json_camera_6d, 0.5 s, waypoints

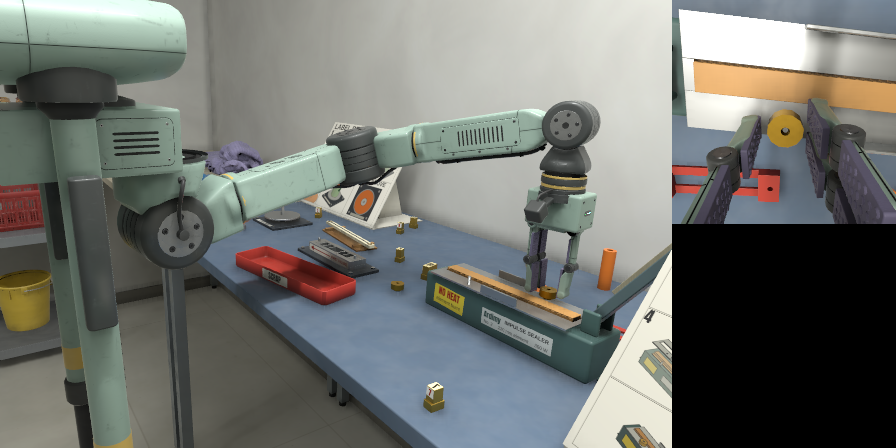R 338 92 808, -2 96 26, -64 -21 74, 33. Base. Camera 1246, 2 -96 -27
{"arm": {"position": [0.338, 0.092, 0.808], "rotation": [-0.768, 0.155, -0.622, -0.641, -0.213, 0.738], "gripper": 0.033}, "base": [0.000, 0.000, 0.000]}

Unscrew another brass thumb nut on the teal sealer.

{"arm": {"position": [0.338, 0.093, 0.809], "rotation": [-0.968, -0.081, 0.236, 0.249, -0.250, 0.936], "gripper": 0.016}, "base": [0.000, 0.000, 0.000]}
